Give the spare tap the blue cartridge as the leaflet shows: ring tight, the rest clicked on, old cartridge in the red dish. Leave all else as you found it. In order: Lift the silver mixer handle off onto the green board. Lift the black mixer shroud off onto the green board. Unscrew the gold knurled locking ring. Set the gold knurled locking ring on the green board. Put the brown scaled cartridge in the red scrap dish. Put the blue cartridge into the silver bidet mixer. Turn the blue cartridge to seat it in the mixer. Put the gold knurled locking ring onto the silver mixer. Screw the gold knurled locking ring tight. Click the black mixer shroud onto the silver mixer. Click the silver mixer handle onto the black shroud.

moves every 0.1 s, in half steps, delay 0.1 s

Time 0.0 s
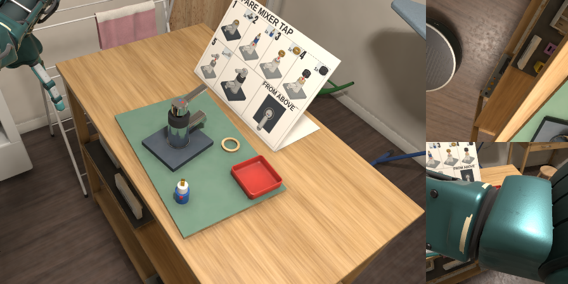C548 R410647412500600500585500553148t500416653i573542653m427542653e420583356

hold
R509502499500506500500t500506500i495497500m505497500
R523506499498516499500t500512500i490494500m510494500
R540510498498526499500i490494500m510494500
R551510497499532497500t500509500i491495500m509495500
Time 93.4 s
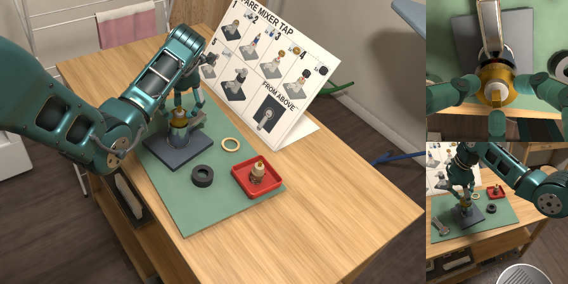C548 R494661420501600500524499403038t500473652i524514653m476514653e465611346

R502500501499386502500
R501502503501392503500
R499508502501432503500
R500514500499482502500
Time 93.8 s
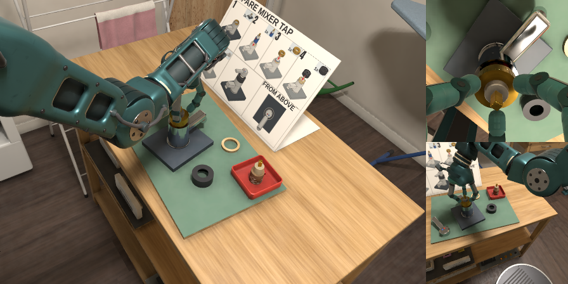C548 R494661421500600500584500446038t500473652i524514653m476514653e473604354

R501512498498544499500
R501510498498590499500
R498508499500612500500m501500500
R498508499500618500500t500501500
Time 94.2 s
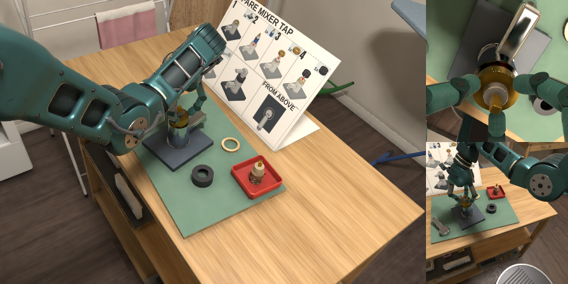C548 R495662420500600499560500420038t500472653i524514653m476514652e471606352

R498508499501618498500i501500500m500500501
R497506501503608499500t500502500
R499498502503556499500
R499490502501494498500
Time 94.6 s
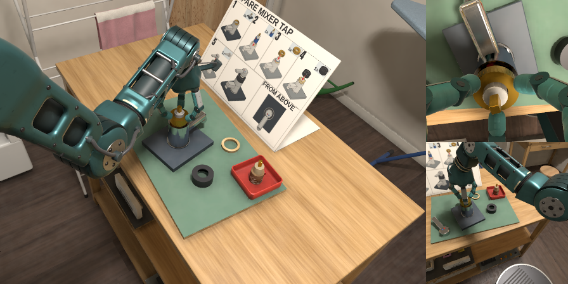C548 R494662420499600500488500401038t500473653i524514653m477514652e463612345

R501490503501438498500t500499500
R502494501500404500500t500499500
R500498500500388500500
R502498501502384501500
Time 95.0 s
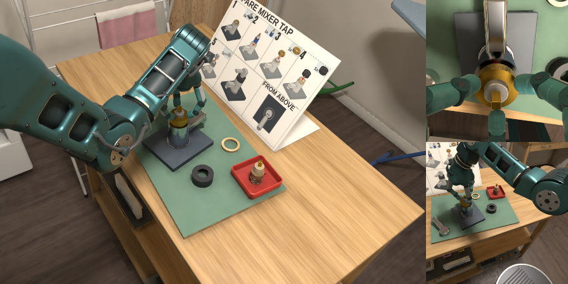C548 R494661420500600499535499406038t500473653i524514653m476514653e466611347

R501500503502384501500
R501500503499386502500
R501500503499386502500
R502500501500394500500
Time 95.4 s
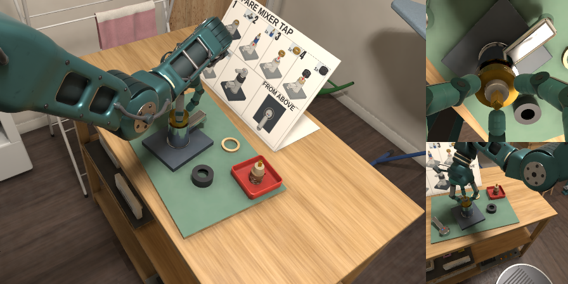C548 R494661420500600500593500463038t500473653i524514653m476514653e474602357

R500508500500446500500
R498514499500508500500
R498512499500566500500
R498510499500600500500m500500499
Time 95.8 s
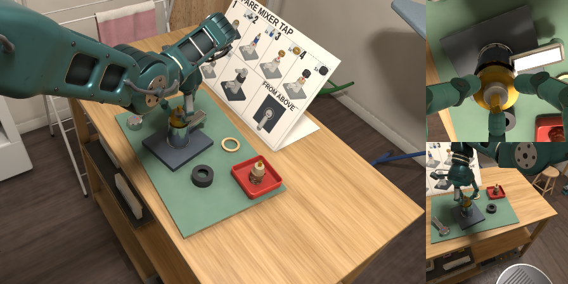C548 R495662421500600500599500487038t500473652i524514653m476514653e478595363

R500508500500614500500
R500508500500616500500i499500500
R500508500500618500500m499500500
R500508500501618498500i498499499
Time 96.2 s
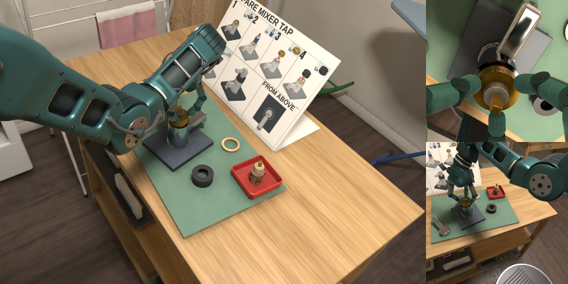C548 R495662420500600499560499420038t500473652i524514653m476514652e471606352

R500508500501618498500t500499501m500500501
R500506500503608499500
R499498502503556499500
R499490502501494498500
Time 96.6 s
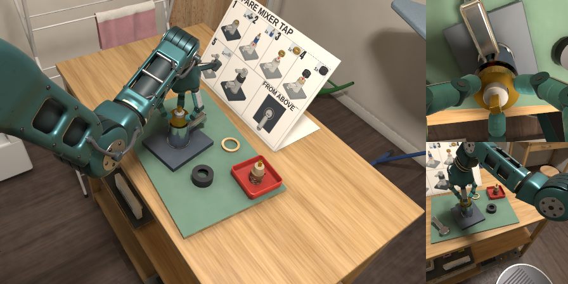C548 R494662420499600500488500401038t500473652i524514652m476514653e463612345

R502490501500440500500i500500501
R502494501500404500500
R500498500500388500500
R501498503502384501500
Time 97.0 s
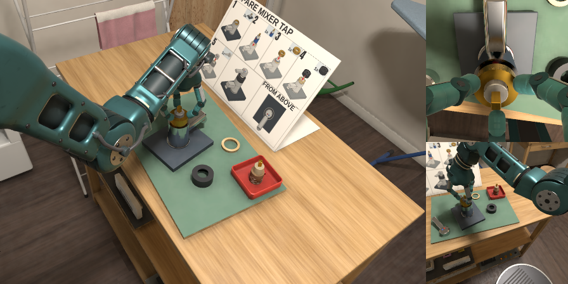C548 R494661420500600499536499407039t500472653i524514653m476514653e466611347

R502500501502386501500
R501500503500384500500
R501500503500384500500t500501499
R499500502499396502500
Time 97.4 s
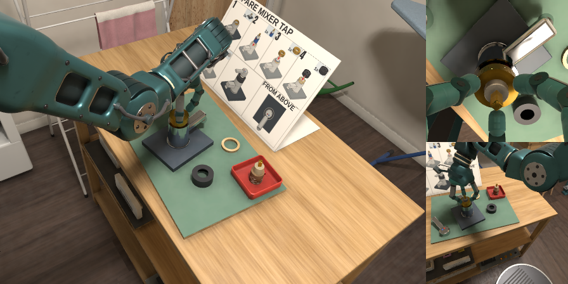C548 R495661420501600500593499463039t500472653i524514653m476514653e474602356

R498508499499448502500
R500514500499510502500
R501514498500564500500
R499510497500598500500t500499501i500500499m501500500
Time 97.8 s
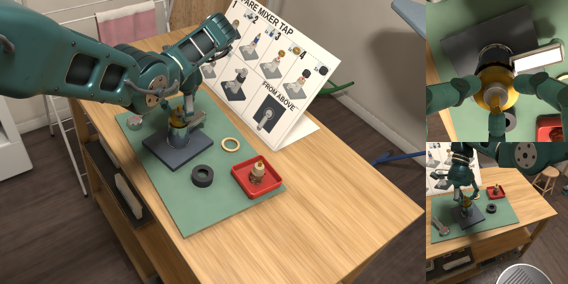C548 R495662421500600500599500486038t500473652i524514653m476514652e478594363

R499508497500614500500
R498508499500618500500i500500498
R499508502500618500500
R500508500500618500500
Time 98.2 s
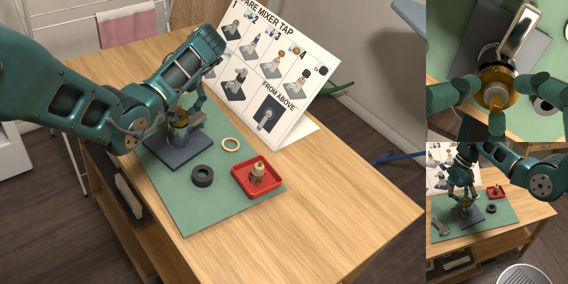C548 R495662420500600499560500420038t500473652i524514652m476514652e471606352

R500508500501618498500i500500501
R500506500501608498500
R499498502503556499500
R499490502501502498500
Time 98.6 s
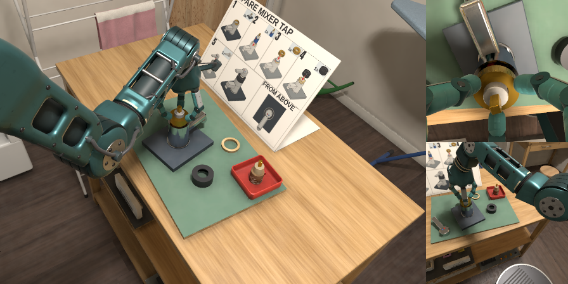C548 R494662420499600500488500401038t500473653i524514652m476514653e463612345

R501490503501484498500
Rt500500499
hold
hold
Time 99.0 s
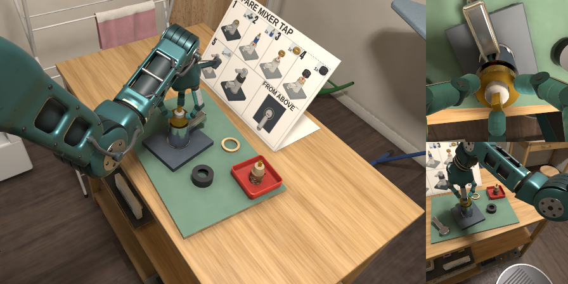C548 R495661421500600500495500400038t500472653i524514652m477513653e463612345

R499500497500454500500
R501500498500408500500
R504500501500386500500
R503500503499384502500
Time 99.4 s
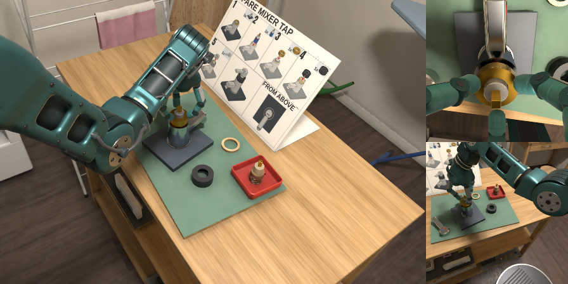C548 R494661420501600500535500406038t500472652i524514652m477513653e466611346

R501498503499384502500
R499498502499384502500
R499498502499386502500
R497500501499396502500
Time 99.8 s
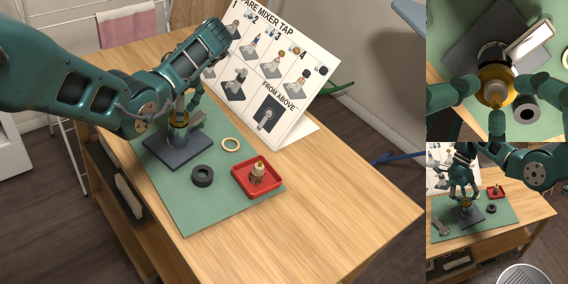C548 R495661420501600500593499463038t500472652i524514652m477513653e474602357

R498508499501448503500
R500516500500508500500
R501514498500564500500
R498508499500598500500t500500501m499501501
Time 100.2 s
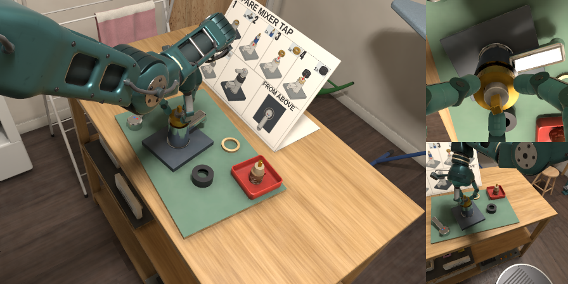C548 R495662421500600500599500486038t500472652i524514652m477513652e478595363

R498508499500614500500t500501501m498501501
R498508499500618500500t500502501m497502502
R498508499502618501500m496502502
R498508499503620499500
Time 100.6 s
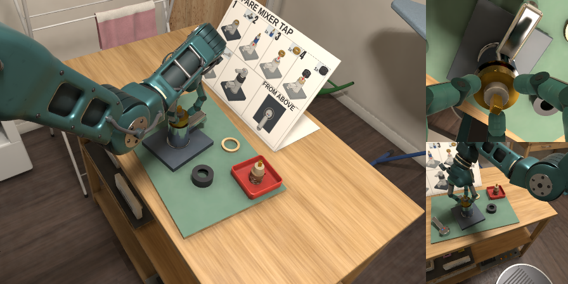C548 R494662420500600499560499420038t500473653i524514652m476514653e471606352

R500508500501618498500
R500506500500608500500t500499500i498499501m501499500
R500498500500556500500
R500490500501494498500
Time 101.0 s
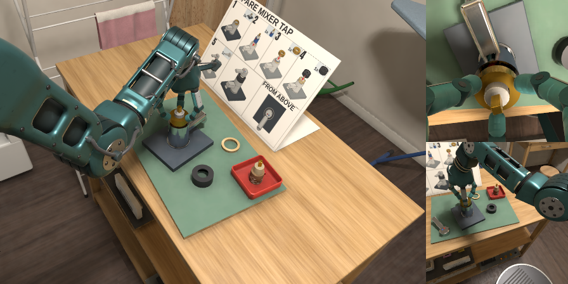C548 R494662420499600500488500401040t500474653i524514653m474515654e463612345

R500490500501438498500i499500499m502499499
R502494501500404500500
R502498501500388500500
R502498501502384501500
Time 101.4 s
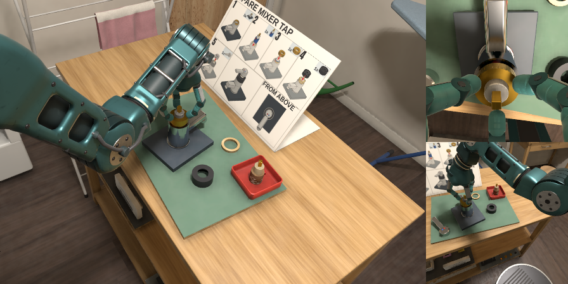C548 R494661420500600499535499406038t500473653i523513652m476514653e466611347

R501500503501384503500
R501500503499384502500
R501498503500384500500
R500500500499396502500
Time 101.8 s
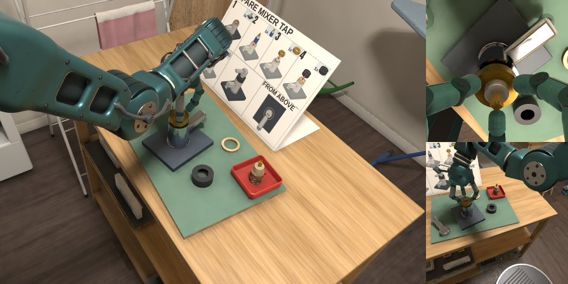C548 R494661420501600500593499464038t500473653i523513652m476514653e474602357

R498508499499448502500
R498514499500508500500
R500514500500564500500
R501510498500598500500
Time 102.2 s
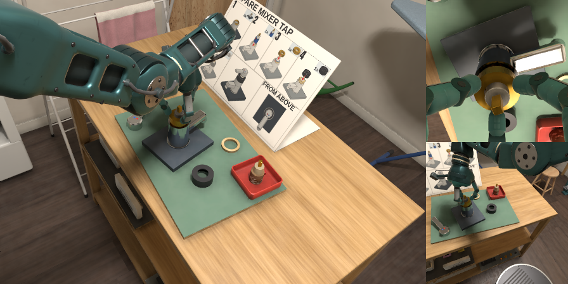C548 R494662421500600500599500487038t500473653i523513652m476514653e478595363

R501508498500614500500t500499499i502501501m501499499
R500508500500620500500i502501502
R500508500500620500500i502501502m501499499
R498508499500618500500
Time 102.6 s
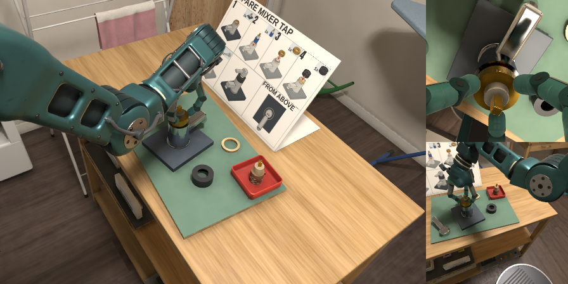C548 R495663420500600499559499420039t500472652i524514652m476514652e471606352

R498506499502618501500t500501501i501501502m502499501
R499504502503608499500
R499496502503556499500
R499490502501494498500i496498496m499500500
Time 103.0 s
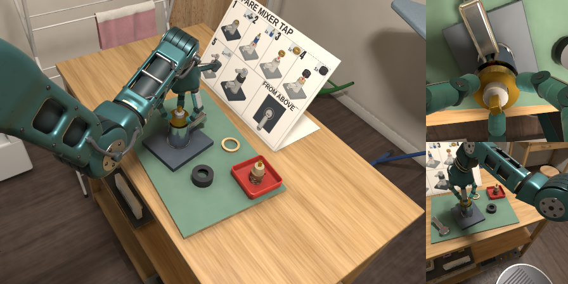C548 R494663420500600500488500401040t500472653i526515655m477513653e463612345

R502490501500438500500t500502500i497498497
R502494501500404500500t500501500i497499497
R502498501502388501500i501500500
R501498503502384501500t500499500
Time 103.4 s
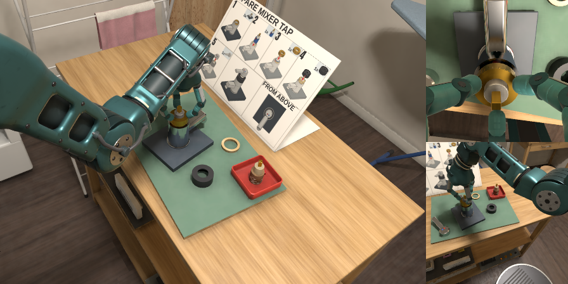C548 R494661420500600499535499406037t500474653i523513652m476514652e466611347

R501498503502384501500
R501500503500384500500
R502500501500386500500
R499500502499396502500
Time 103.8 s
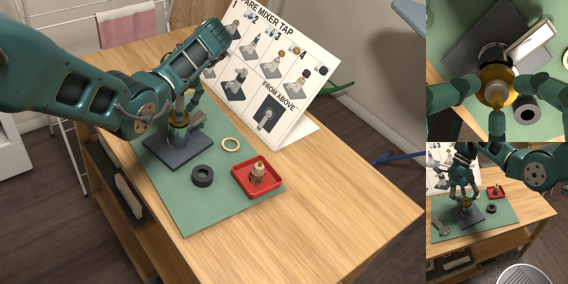C548 R494661420501600500593499463038t500473653i523514652m476514652e474602356

R498508499499448502500
R498514499500508500500
R501514498500564500500
R501508498500598500500i501500501
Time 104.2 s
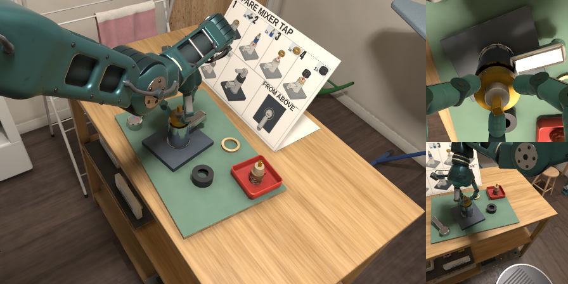C548 R494663421500600500599500486038t500473653i523513652m476514652e478595363

R501508498500614500500m501499501
R500508500500618500500i501501502
R500508500500620500500t500501499
R500508500500618500500
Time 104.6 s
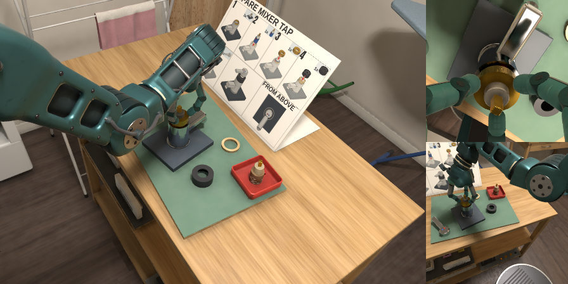C548 R494663420500600499560499420038t500472653i524514653m476514653e471606352

R500508500500618500500t500502499
R500506500503608499500
R499498502503556499500
R499490502503500499500t500500501i499499499
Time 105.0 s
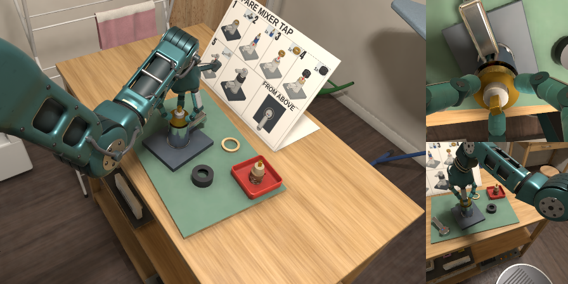C548 R494663420500600500488499401038t500473652i525514654m477514653e463612345

R501490503503484499500i498499497m499500499
Ri498499498
R500498500500498500500i500500499
Ri501501501
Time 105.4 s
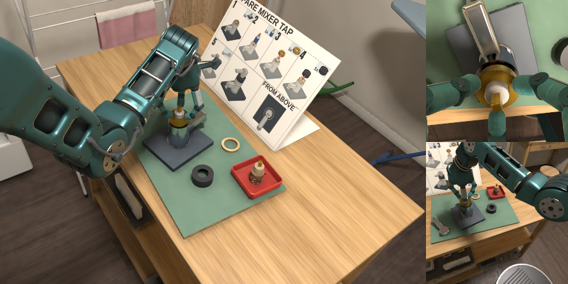C548 R494661421500600500494500400037t500473653i523513652m476514652e463612345

hold
R500500500500494500500
R501502498500456500500
R501502498500412500500
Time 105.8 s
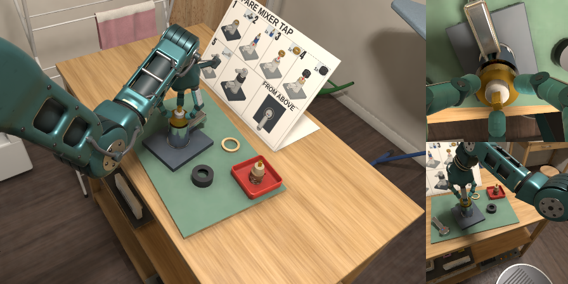C548 R494661421500600500500500400038t500473653i524514652m476514652e463612345

R500500500500388500500
R501498503500384500500
R501500503499386502500
R501500503499384502500
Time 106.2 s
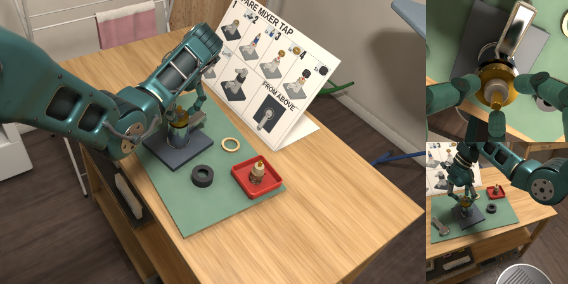C548 R494661420501600500570499429038t500473653i524514652m476514652e470607351

R502498501499384502500
R500500500499396502500
R498508499499448502500
R498514499500508500500
